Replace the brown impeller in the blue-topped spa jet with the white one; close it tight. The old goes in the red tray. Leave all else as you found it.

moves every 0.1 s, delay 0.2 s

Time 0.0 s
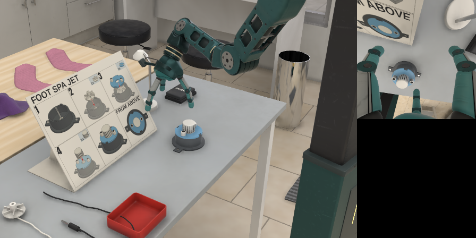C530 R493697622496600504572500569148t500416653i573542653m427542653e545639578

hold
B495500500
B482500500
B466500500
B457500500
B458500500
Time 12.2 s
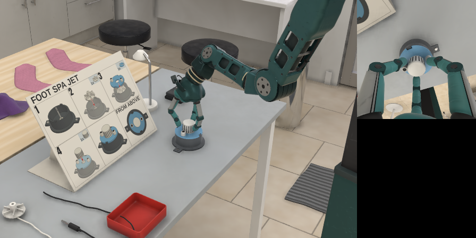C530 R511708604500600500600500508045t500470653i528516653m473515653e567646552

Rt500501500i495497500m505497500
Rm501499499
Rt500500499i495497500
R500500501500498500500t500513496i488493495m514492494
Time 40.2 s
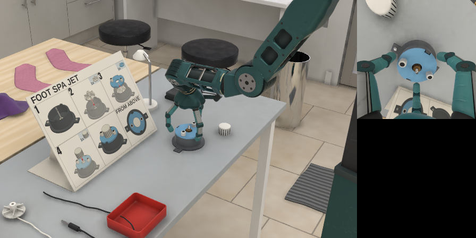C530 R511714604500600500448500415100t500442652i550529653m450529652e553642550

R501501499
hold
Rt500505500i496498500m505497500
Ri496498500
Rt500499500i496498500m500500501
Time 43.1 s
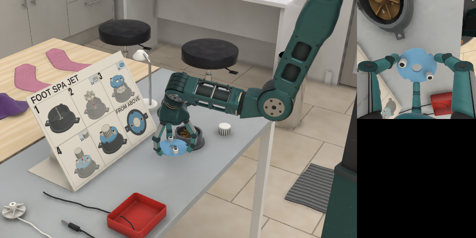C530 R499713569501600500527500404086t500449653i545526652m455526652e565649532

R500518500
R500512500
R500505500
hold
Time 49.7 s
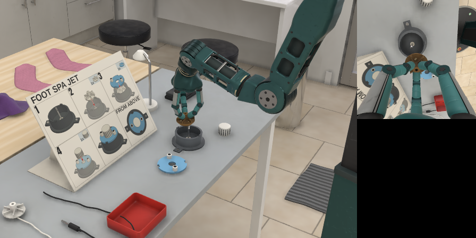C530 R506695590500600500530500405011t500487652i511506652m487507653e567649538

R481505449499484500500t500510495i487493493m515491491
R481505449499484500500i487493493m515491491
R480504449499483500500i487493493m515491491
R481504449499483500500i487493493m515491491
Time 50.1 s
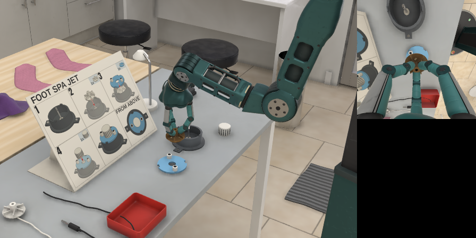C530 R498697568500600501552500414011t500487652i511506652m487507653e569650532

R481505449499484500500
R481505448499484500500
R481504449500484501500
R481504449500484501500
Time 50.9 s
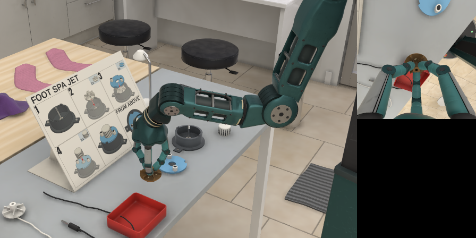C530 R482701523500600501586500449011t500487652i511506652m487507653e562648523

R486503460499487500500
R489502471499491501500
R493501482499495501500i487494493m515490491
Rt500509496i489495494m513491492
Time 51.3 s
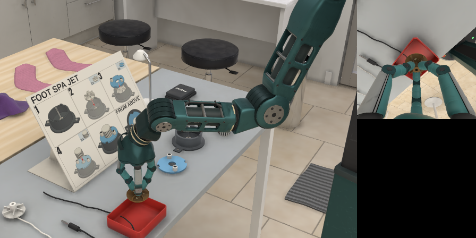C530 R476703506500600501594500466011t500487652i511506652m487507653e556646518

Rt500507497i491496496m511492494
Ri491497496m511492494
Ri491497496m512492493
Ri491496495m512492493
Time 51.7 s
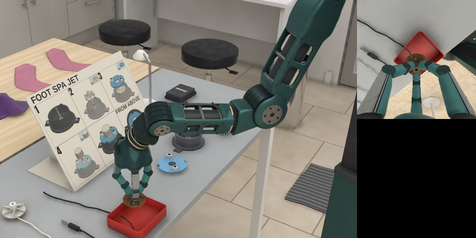C530 R475703504500600500595500468011t500487652i512507652m487508653e555646517

Ri491496495m512492493
Ri491496495m512492493
Ri491496496m512492493
Ri491496496m512492493
Ri491497496m512492493
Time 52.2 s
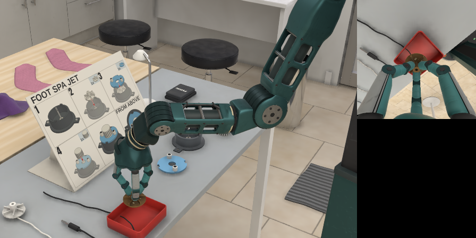C530 R475703504500600500595500468011t500487652i512507652m487507653e555646517

R500504500i491496496m512492493
R500510500i491496496m512492493
R500517500500499500500i491496496m512492493
R500522500i491496495m512492493
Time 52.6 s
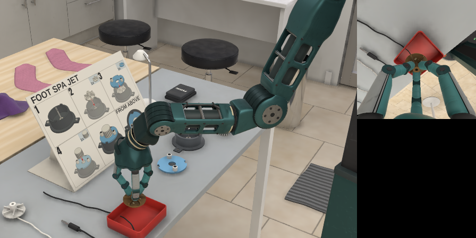C530 R475704504500600500595500468011t500487652i512507653m487507653e555646517

R500523500500500500500i491496495m512492493
R500520500t499508496i489496494m513491492
R500516500t499510495i488495493m514490491
R500511500t499508496i490496495m513491492
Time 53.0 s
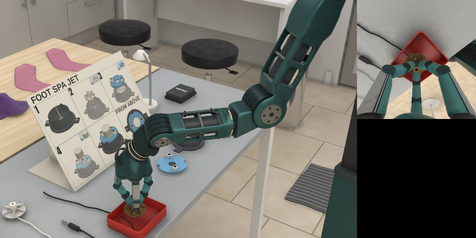C530 R475713504500600500595500468011t500487652i512507652m487507653e554645517

R500507500t499507497i491497496m512492493
Rt499507497i492497496m512492493
Rt499507497i491497496m511492493
Ri491497496m512492493
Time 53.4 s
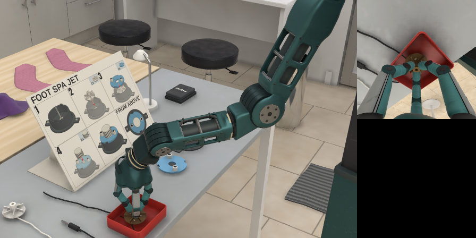C530 R475718504500600500595500468011t500486653i512507652m487507653e553645517

Ri491497496m512492493
Ri491497496m512491493
Ri491497496m512491493
Ri491497496m512491493
Ri491497496m512491493
Ri491497496m512491493
Ri491497496m512491493
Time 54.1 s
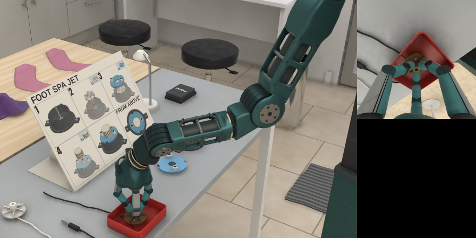C530 R475718504500600500595500468011t500486653i512507652m487507653e553645517

Rt500504498i496498498m506496497
Rt500501500i499500500m501500500
Rt500499500i501500500m499500500
Rt500498500i501501500m499501500
Rt500497500i502501500m498501500
Rt500497500i503502500m498501500
Rt500495500i505503500m496503500
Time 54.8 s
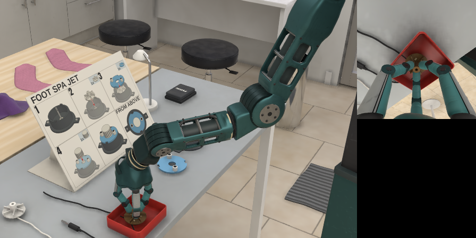C530 R475718504500600500595500468016t500484653i513508653m485508653e553645517

hold
Rm498501500
hold
R500494500
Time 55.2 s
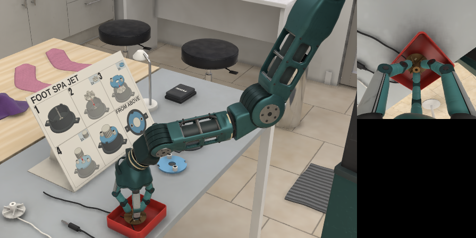C530 R475718504500600500595500468025t500479653i518510653m482511653e553645517

R500485500
R499476500
R498469501500502500500
R491469505500506500500
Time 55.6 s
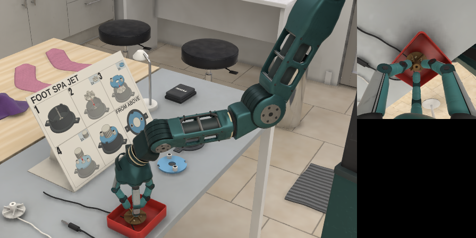C530 R475712504500600500595500468025t500479653i518511653m482510653e554645517

R480474510500511499500
R471482514500516499500
R467490517500519500500
R470495515500517500500
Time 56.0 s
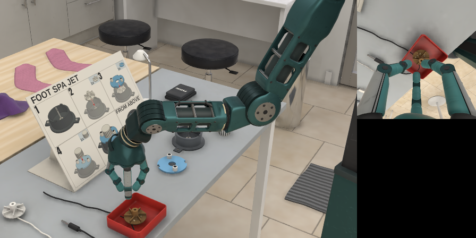C530 R467701508500600500589500454025t500479653i518511653m482510653e547642516

R476496513501514500500
R484497508501509500500
R493498504
R499499501500501501500
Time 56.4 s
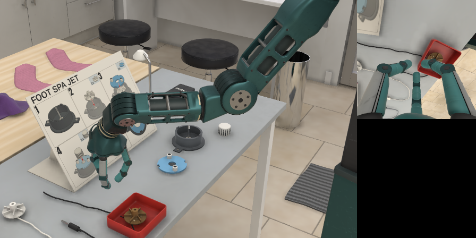C530 R457699513501600500577500437025t500479653i518511653m482510653e534634515

hold
hold
hold
R500500501 B500500501
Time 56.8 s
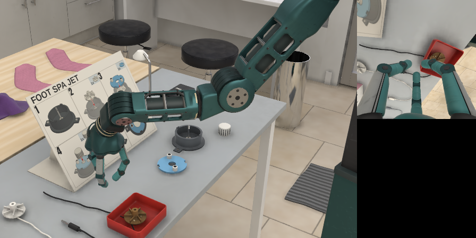C530 R456699513500600500577500436025t500479653i518511653m482510653e534634515

B500500502
R500500502 B500500503
R500500502500501500500 B500500505
R500500502 B500500506
R500500503 B500500507
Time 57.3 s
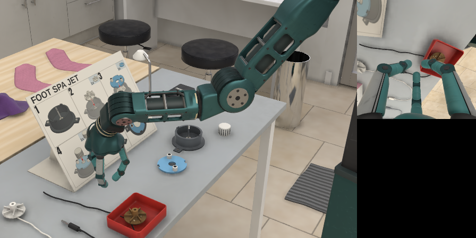C530 R456699513500600500577500436025t500479653i518511653m482510653e534634515

R500500505500501500500 B500500507
R500500506 B500500508
R500500507500501500500 B500500509
R500500508500502500500 B500500510
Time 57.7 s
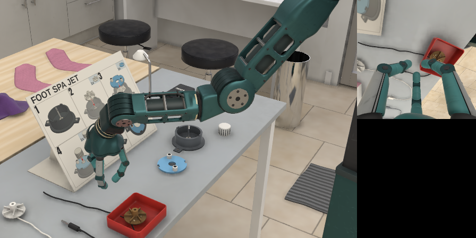C530 R456699512500600500577500437025t500479653i518511653m482510653e534634515

R500500509500502500500 B500500511
R500500510500502500500 B500500512
R501500510500502500500 B500500513
R501500511500502500500 B500500514
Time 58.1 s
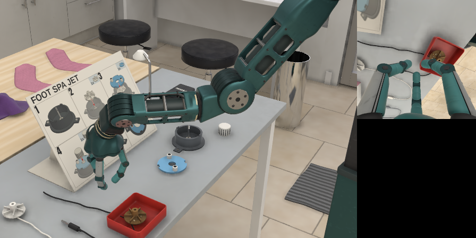C530 R456699511500600500578500437025t500479653i518511653m482510653e534634514

R500500513500503500500 B500500515
R500500514500503500500 B500500516
R500500514500503500500 B500500516
R500500515500503500500 B500500517
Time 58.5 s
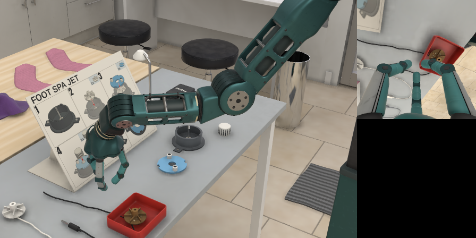C530 R456699510500600500578500438025t500479653i518511653m482510653e534635513

R500500516500503500500 B500500518
R500500516500503500500 B500500519
R500500517500503500500 B500500519
R500500518500504500500 B500500520
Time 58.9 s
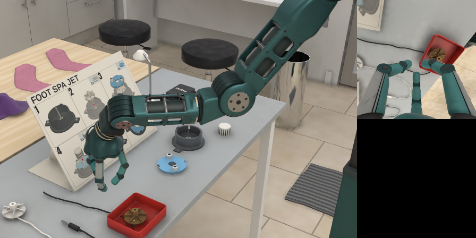C530 R456699509500600500579500438025t500479653i518511653m482510653e534636513

R500499519501504500500 B500500521
R500499519501504500500 B500500521
R500500520500504500500 B500500521
R500500521500504500500 B500500522
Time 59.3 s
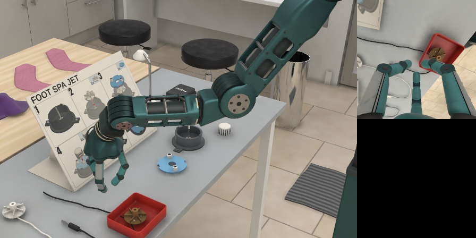C530 R456699508500600500579500439025t500479653i518511653m482510653e535636512

R500500521500504500500 B500500523
R500500521500504500500 B500500524
R500500522500504500500 B500500524
R499500523500505500500 B500500524
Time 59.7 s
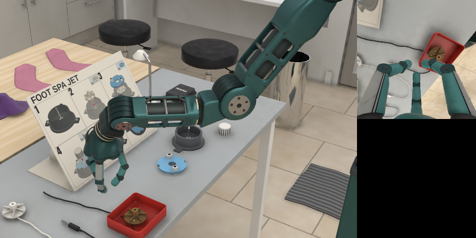C530 R456699507500600500579500439025t500479653i518511653m482510653e535637511

R499500523500505500500 B500500524
R500500524501505500500 B500500525
R500500524501504500500 B500500525
R500500524500504500500 B500500525
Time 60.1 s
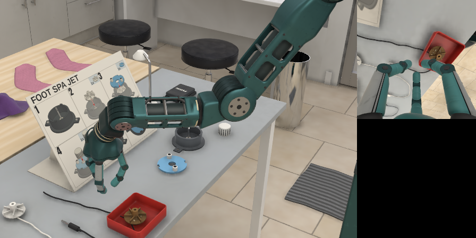C530 R456699507500600500579500439025t500479653i518511653m482510653e535637510

R500500524500505500500 B500500525
R500500524500505500500 B500500525
R499500525500505500500 B500500525
R499500525500505500500 B500500526
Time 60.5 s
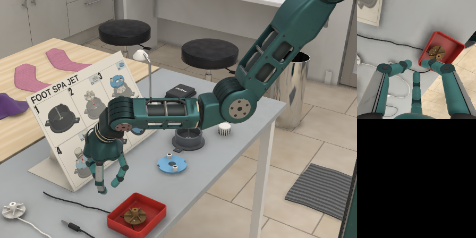C530 R456699506500600500580500440025t500479653i518511653m482510653e535638509

R500500524500505500500 B500500526
R500500524500505500500 B500500525
R500500525501505500500 B500500525
R500500525501505500500 B500500525
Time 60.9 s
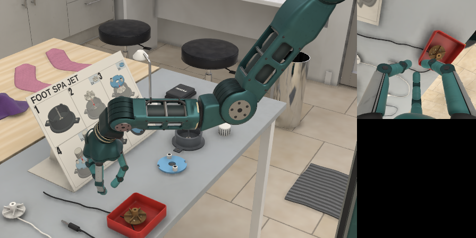C530 R456699506500600500580500440025t500479653i518511653m482510653e535638508

R499500525500505500500 B500500525
R499500525500505500500 B500500525
R499499524500505500500 B500500525
R500500524500505500500 B500500524
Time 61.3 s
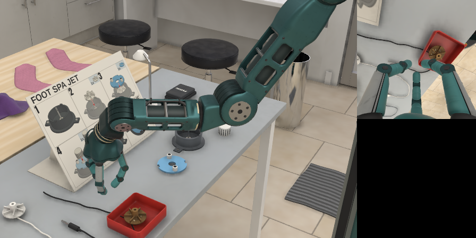C530 R456699506500600500580500440025t500479653i518511653m482510653e535639508

R500500524500505500500 B500500523
R500500524500505500500 B500500523
R499500523501504500500 B500500523
R499500523501504500500 B500500523
